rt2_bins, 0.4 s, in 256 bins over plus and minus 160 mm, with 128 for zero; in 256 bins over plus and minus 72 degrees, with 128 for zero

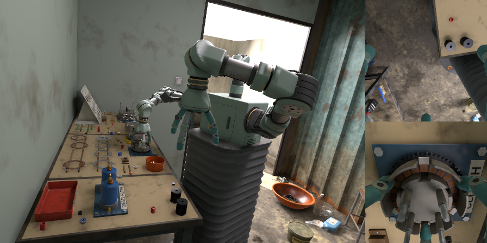R 267 -451 42, 0 2 -100, -64 77 1, 94, tips 0 -56 147, 48 26 147, -47 27 147. L 495 215 343, 0 0 -100, 0 -100 0, 142, tips 0 82 147, 71 -41 147, -71 -41 147. Base. Camera 937 683 550, -63 -73 -24, -77 62 13

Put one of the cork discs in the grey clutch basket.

0 128 128 128 128 128 128 64 128 115 128 147 138 130 110 138 130 128 128 128 128 128 128 0 128 128 128 128 128 128 128 128 128 128 128 128
